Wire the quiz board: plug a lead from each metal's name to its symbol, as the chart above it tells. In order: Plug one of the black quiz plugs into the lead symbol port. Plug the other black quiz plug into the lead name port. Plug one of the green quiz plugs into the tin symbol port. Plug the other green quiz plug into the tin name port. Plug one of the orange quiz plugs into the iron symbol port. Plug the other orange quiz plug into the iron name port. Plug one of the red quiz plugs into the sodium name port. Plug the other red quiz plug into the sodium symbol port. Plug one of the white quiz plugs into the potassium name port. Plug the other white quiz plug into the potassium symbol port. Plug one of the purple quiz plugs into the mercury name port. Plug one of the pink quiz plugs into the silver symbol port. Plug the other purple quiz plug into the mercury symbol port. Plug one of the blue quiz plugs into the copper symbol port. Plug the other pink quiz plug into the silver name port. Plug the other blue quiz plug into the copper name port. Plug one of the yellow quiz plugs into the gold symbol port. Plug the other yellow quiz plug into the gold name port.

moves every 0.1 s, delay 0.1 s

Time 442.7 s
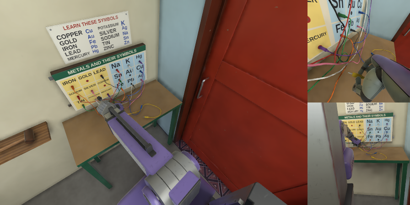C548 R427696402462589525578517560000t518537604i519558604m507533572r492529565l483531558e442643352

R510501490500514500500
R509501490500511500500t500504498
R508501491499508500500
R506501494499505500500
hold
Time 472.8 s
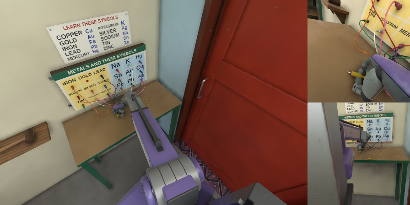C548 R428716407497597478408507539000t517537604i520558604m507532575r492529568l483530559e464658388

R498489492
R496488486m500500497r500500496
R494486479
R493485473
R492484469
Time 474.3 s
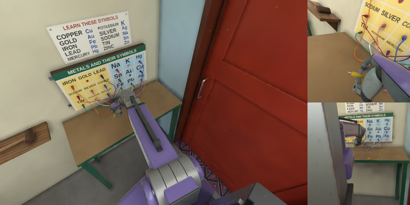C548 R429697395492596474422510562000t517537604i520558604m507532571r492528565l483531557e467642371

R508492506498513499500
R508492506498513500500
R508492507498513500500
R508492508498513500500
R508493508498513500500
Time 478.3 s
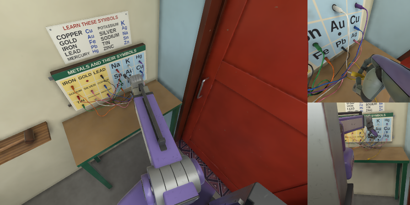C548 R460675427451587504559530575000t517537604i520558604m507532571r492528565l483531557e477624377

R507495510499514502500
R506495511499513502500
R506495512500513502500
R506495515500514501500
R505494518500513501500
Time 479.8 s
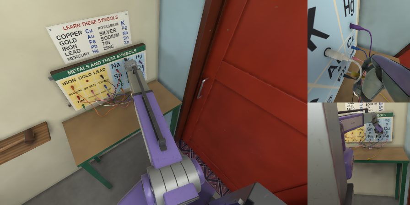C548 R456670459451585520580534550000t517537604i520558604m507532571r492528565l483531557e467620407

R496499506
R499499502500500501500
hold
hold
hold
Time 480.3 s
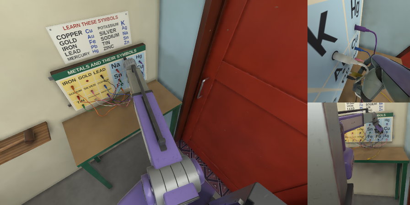C548 R455670460451584521579534550000t517537604i520558604m507532571r492528565l483531557e466620409

R498500501503501502500t502513493i502487491m500501499r499501498
R496501503506501504500t502514492i502485490
R495501504506501504500l501500500
R496500504r500500498
R497500504
R498499504
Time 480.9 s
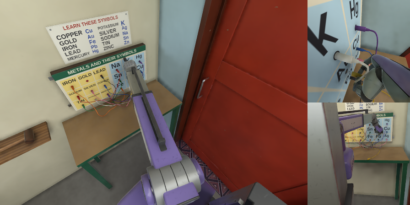C548 R453670462447581526579534552000t517537604i520557604m507533570r492529564l483531556e466622408

hold
R499499501
hold
hold
hold
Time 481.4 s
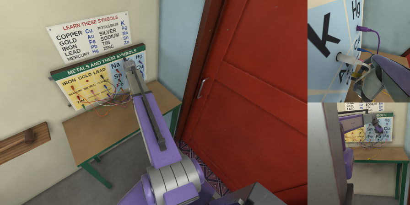C548 R452670463447581526579534551000t516537604i520557604m507533570r492529564l483531556e466622408

R501499498
R503499495
hold
hold
hold
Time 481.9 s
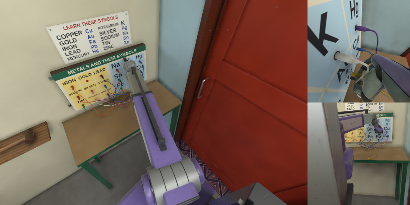C548 R453670462447581526579534552000t517537604i520557604m507533570r492529564l483531556e467622407

hold
R502501500
R502502501
R501502502
R499501503
R498500503
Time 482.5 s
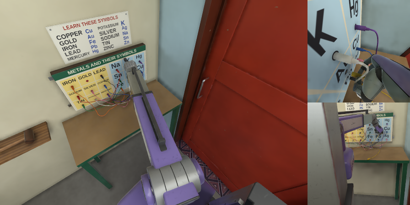C548 R453671463447581526579534552000t517537604i520557604m507533570r492529564l483531556e467622408

R498499503
hold
hold
hold
R498497500497504498500
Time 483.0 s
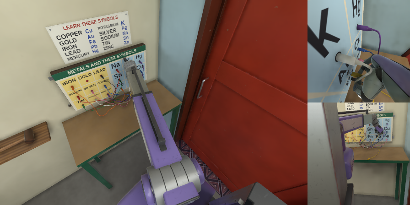C548 R453671464447581526579534551000t517537604i520557604m507533570r492529564l483531556e466622409

R497495500495509496500
R496496501495508496500
R497498502
hold
hold
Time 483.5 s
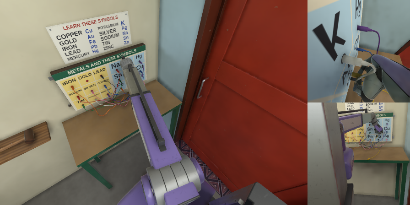C548 R452670464453584526584534543000t516537604i520557604m507533570r492529564l483531556e461620412

hold
Rt504519487i503481485l500500501
Rt504520486i504480484
R498499503
R497499504
R495499505
R496499505
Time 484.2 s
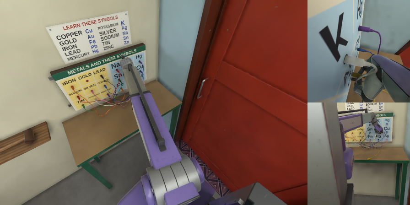C548 R451670465453584526584534543000t515538603i519557604m507533570r492529564l483531557e461620413

R495499506
R494500507
R493500507
R493500508
hold
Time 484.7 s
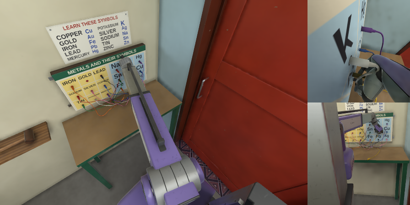C548 R453672470453584527584533543000t514538603i519557604m507533570r492529564l483531557e462622418

hold
hold
R499499501
R501499498
R502499498t505514491i503486489m500500503r500500502l501500502
R501499499t504502498i501498497m500501510r500499506l500500506
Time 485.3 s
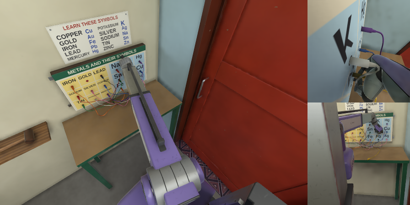C548 R453672470453584527584534543000t515538603i519557604m507533570r492529564l483531557e463622417

Rt503494502i499507501m500502511r499501509l500501512
Rt502492501i499507501l500501508
Rt501491501i498507501m499503508r499501505l500501505
Rt501494500i499504500m499501505r500501503l500501502
Rt501496500i499501500m500501503r500501503l500501502
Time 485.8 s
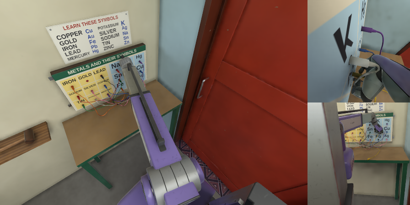C548 R451670466453584526584533543006t517530604i518565605m506535583r491529574l482531566e460620414

R501498500t502496500i500501500m500501503l500501502
R504492500t501497500r500501502l500501504
R508487498
R513488490l500500502
R517493480l500500501
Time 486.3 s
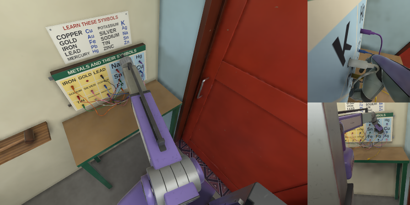C548 R452668465453584526584533543011t518525604i518567605m506536587r492531578l482532570e462618412

R524499468499497500500t500501500
R528502459500493499500t499502500
R529504457500488498500t499503500
R526504461501483498500
R522505467501480498500
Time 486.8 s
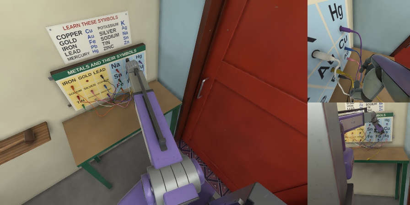C548 R464668449452585521579532552010t518527604i518567605m506536587r492531578l482532570e476619394

R518505473501480497500
R515505476501480497500
R515506477501480497500
R514507478502480498500
R513507479502480498500
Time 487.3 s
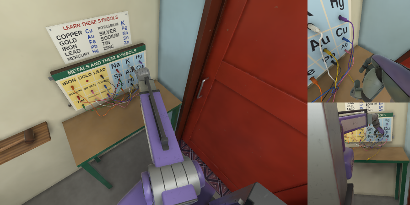C548 R472671435451587507559527576009t518528604i518567605m506536587r492531578l482532570e488622383

R512507479502479498500
R511507480502479498500
R510508481502479499500
R510509481502480499500
R510509482502480499500
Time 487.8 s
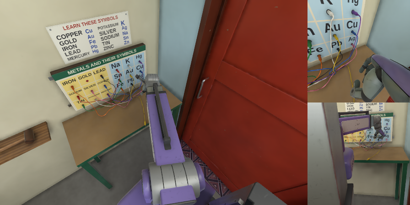C548 R477675425454588494530522593009t518528604i518567605m506536587r492531578l482532570e498625376

R509509483503479498500
R508509484503479499500
R507509484503480499500
R507509484503480500500
R507509485503480500500
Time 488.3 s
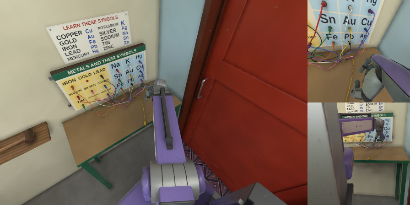C548 R481680417460590483498517598009t518528604i518567605m506536587r492531578l482532570e506630373

R507510486502479500500
R506510487502479500500
R505510487503479500500
R505510488503480500500
R504510488503480500500
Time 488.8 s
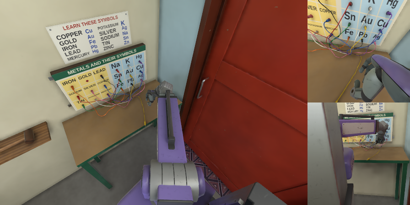C548 R484685410467591475464512593009t518528604i518567605m506536587r492531578l482532570e513634373

R504510489502480501500
R504509490502479501500
R504510490502479501500
R503510491503479502500
R503510491502480502500
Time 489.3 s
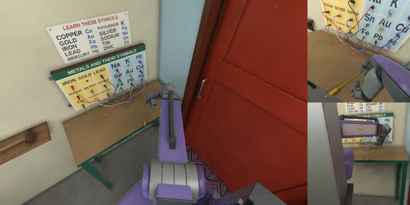C548 R486690405476592469435508576009t518528604i518567605m506536587r492531578l482532570e517639377

R502509493502480502500
R502509493502480502500
R502510494502482502500
R502510494501484501500
R502512495501489501500
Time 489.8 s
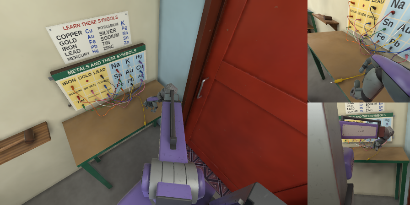C548 R487695401483593466414503551009t518528604i518567605m506536587r492531578l482532570e519644383

R501512495500493501500
R501509497
hold
R500500500
hold
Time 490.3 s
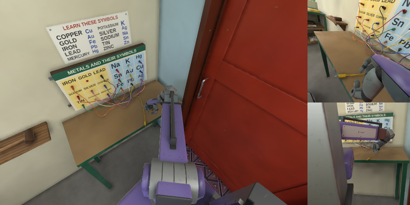C548 R488699400485592465410502544009t518528604i518567605m506536587r492531578l482532570e519648384

hold
hold
hold
R500500500
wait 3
R499499500503500499500t500499500i500501500
R499498499505500498500
R497496496506498496500
R494496492506497496500
R486507484503494496500
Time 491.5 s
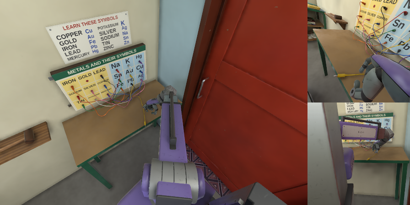C548 R487698399489595471410502543010t518527604i518568605m506536587r492531578l482532570e516645380

R480519476498491497500
R479529475494491499500
R483529479492492500500
R490520488491495501500
R496510495491498502500
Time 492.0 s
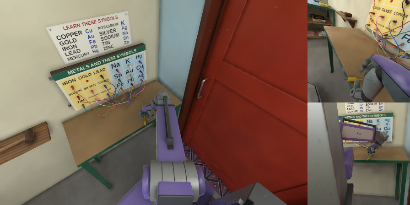C548 R479709389495593464405507530010t518527604i518568605m506536587r492531578l482532570e508654379

R499507499
R500511499
R500514500
R501514500
R500511500
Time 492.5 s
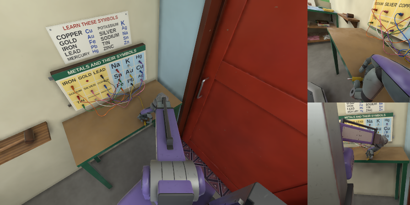C548 R478714389494591458405507529010t518527604i518568605m506536587r492531578l482532570e509660381

R500508500
R500504500
R501503500
Rt500502500i499500502
Rt500505500i499497502
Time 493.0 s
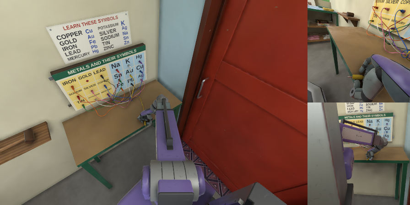C548 R481718392494591458405507529009t518527604i519567603m506536587r492531578l482532570e512664385

hold
Rt500504500i500497501
Rt500503500i500497501
Ri500497501
Rt500502500i500497501
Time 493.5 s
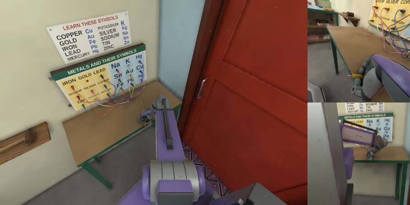C548 R478716389494591458405507529001t518533604i519561603m506536587r492531578l482532570e509662381

Rt500503500i500496501
Rt500503500i500501501
Rt500501499i500499500m500500499
Rt500505497i501496498m500499496r500499497l501500498
Rt500508495i501493496m500498496r500499496l502499496
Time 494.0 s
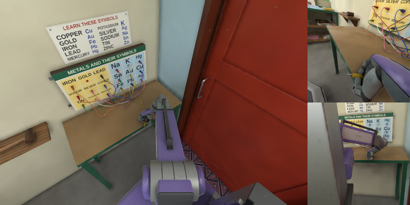C548 R481719392494591458405507529000t518535604i519559603m506536586r492531578l482532570e512664385

Rt500509495i501492496m500498496r500499496
Rt500509496i501492496m500498496r500499496l502499496
Rm500498496r500499496l501499496
Rm500499496r500499496l501499496
Rm500499496r500499496l501499496
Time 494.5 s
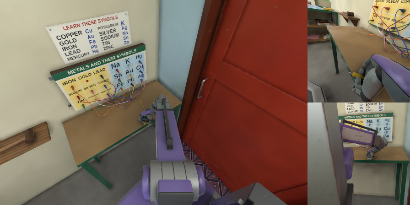C548 R481719392494591458405507529000t518536604i519557602m506533580r492529572l484530563e512664385

Rm500499496r500499496l501500496
R500499500m500499496r500499496
R500497500m500499496r500499496
R499493501m500499496r500499496l500500498
R498490502t500505496i501495498m500499496r500500496
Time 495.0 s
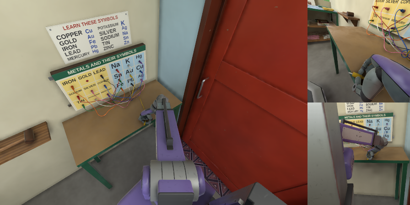C548 R478716389494591458405507529000t518537604i519557603m507532574r492528568l484530558e509661381

R496488504500502500500t500503497i501497499m500500497l500501499
R495487507500505500500l500501501
R494485507500505500500m500501500r500501499
R494482505501503500500
R494481501501504499500
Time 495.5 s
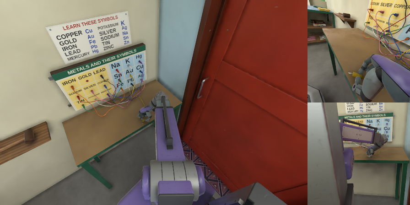C548 R476709392492591459406507534000t518537604i520558604m507533571r492529566l483531558e507655382

R492480500498507498500
R492482499494510497500
R492485500492511497500t500503498m500500501r499501498
R492487499491512497500t500504497i501494497m500500499
R492489500491512497500t500505497i501494496r500500497
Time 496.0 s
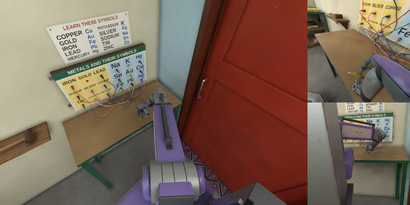C548 R472701391489587453413515547000t518537604i520558604m507533572r492529566l483531558e504648380

R492490499491512496500t500506496i501493496l501500500
R493490499492512496500t500507496i501492496m500500499
R492489499492512496500t501508495i501492495
R492489499492512497500
R491489499492512497500
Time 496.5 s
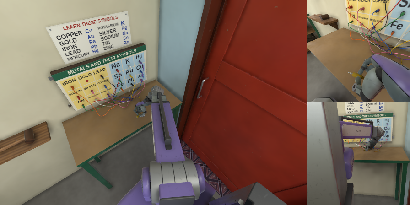C548 R468696391484581443425528560000t519536604i520557603m507533570r492529564l483531557e501644380

R491489499492512497500t500508495
R491489499492512497500t500507496i501494497m500500499
R490489499493512497500t500508495i501493496
R490489499493512496500
R489489499493512496500
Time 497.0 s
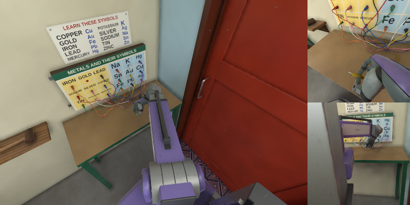C548 R463690390476574437440540570000t518537604i519557603m507533570r492529564l483531557e497640379

R490489499493512497500
R489489498493512497500
R489488498493512497500
R489488498493512497500
R489488499493513497500
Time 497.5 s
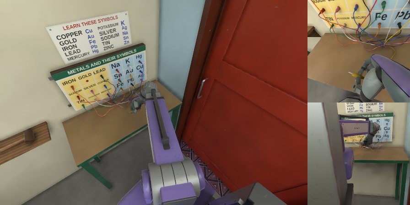C548 R457685390467568434458551575000t518537604i519557603m507533570r492529564l483531557e492635378

R488489498493513497500
R488489498494512498500
R488488498494512498500
R488488499494512498500
R488488498494512497500
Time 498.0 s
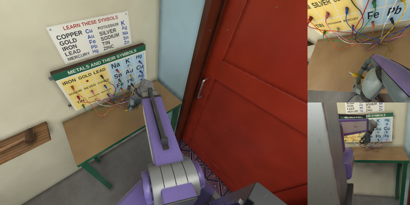C548 R451679389456563435476561575000t518537604i519557603m507533570r492529564l483531557e488630375

R488488498494512497500
R488488498495512498500
R487489499495512498500
R487489499495513498500
R487488499494513498500t500505496i501495498
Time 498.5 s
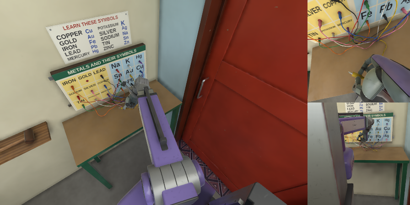C548 R445674389446559440494568573000t518537604i519557603m507533570r492529564l483531557e483626373

R487488498494513498500t500506495i501494497
R487489498495512498500t500507495
R487489499495512498500t500508494i501492495
R487489499495512499500t500507495i501493496
R487489500495513499500t500506496i501494497
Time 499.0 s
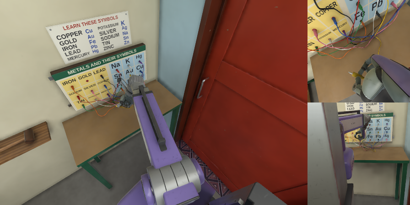C548 R438668389436556447511575566000t518537604i519557603m507533570r492529564l483531557e477621371

R487489499495513499500
R487489500495513499500t500504497i501496498
R487489500495512499500t500503497m500500501l500500501
R487489500495512499500i501497498
R489491500496510499500m500500502r499501499l500500502
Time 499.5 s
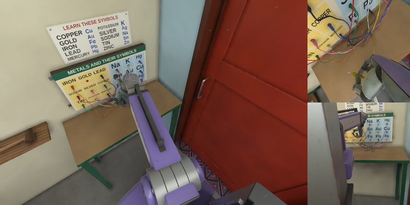C548 R431663389427553457525579555000t518537604i519558604m507533570r492529564l483531557e472617369

Ri500496498
Rt500502498l501500502
Rm500500501r500500499
R501500500500500500500
R500499500500501500500
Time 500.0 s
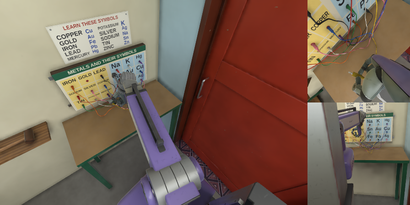C548 R429662389425553460528580552000t518537604i519558604m507532572r492529565l483531558e470616369

R495496500498505499500
R490492500497510499500
R487490501496512499500
R487490501495513499500
R487491502495513499500
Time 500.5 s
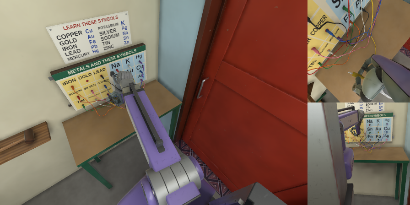C548 R425659390421552468537582544000t518537604i519558604m507532572r492529565l483531558e466613368

R487491503495513499500
R486491503496513500500
R486490504495513500500
R484490505495513500500
R482489506496513500500
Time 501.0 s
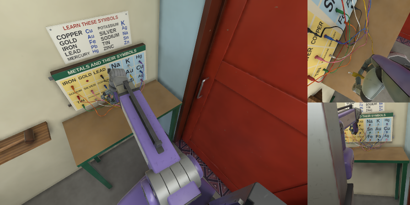C548 R417655392416551482546585527000t518537604i519558604m507532572r492529565l483531558e460609368

R477488510497511500500
R473487514497509500500
R470487519t500504498i501495498r499500499
R470488522500501501500i501494497
R470490526501498501500t500506497m500500499r500500498l501500500
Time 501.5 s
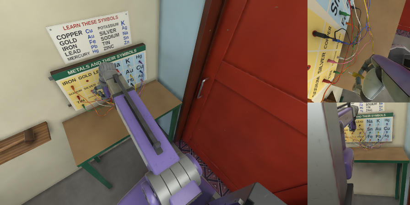C548 R404649400414551490549585518000t518536604i519558604m507532572r492529565l483531558e447604375

R472493527t500507496i501493496
R476495526500499500500t500506497i501494497m500500498
R481497523t500507496i501493496
R486498518t500506497i501494497l500500499
R491498513t500504498i501496498l501500500
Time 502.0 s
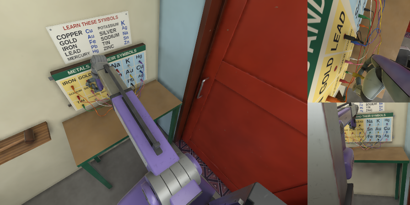C548 R393647412415551489548585519000t518536604i519557603m507532570r492529565l483531557e437602388

R495498507500500500500m500500501r499500499l500500501
Rm500500502l501500502
hold
hold
hold
hold
